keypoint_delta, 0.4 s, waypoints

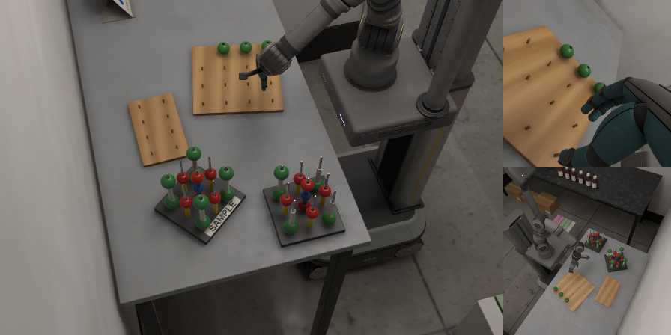R 43 1356 1155, -1 100 -2, -11 2 99, 47, tips 12 9 104, 18 69 105, 4 69 105. Base. Camera 1484, 1 84 54, 100 -1 0

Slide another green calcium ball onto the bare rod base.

R476544662471502506536499507t500500500i500500500m500500500 B500500500
